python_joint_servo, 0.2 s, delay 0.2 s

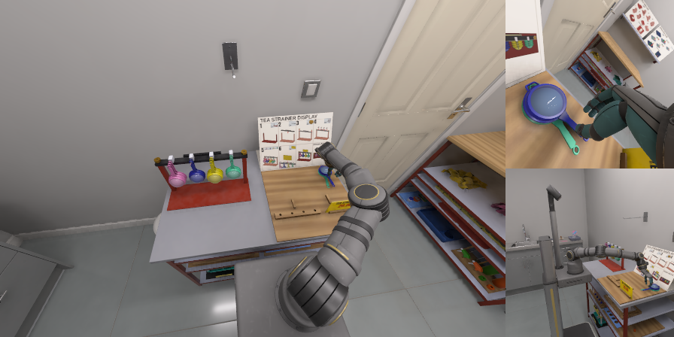R joints 58 76 63 63 77 -75 -81, 533 -351 885, 0 0 -100, 0 -100 0, 24, tips 13 21 104, 18 58 106, 3 58 105. Torso joints 581. Base. Head -8 47. Camera 19 147 1553, 67 -9 -73, -14 -99 0
arm.servo_j([1.018, 1.330, 1.092, 1.106, 1.347, -1.311, -1.414])
arm.gripper.move(0.024)
arm.move_thumb(0.013, 0.021, 0.104)
arm.move_index(0.018, 0.058, 0.106)
arm.move_middle(0.003, 0.058, 0.105)
torso.move(0.581)
base.move(0.000, 0.000, 0.000)
head.move(-0.139, 0.821)

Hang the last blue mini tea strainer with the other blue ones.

arm.servo_j([0.986, 1.398, 1.046, 1.066, 1.320, -1.274, -1.381])
arm.gripper.move(0.022)
arm.move_thumb(0.013, 0.022, 0.104)
arm.move_index(0.018, 0.057, 0.105)
arm.move_middle(0.003, 0.057, 0.105)
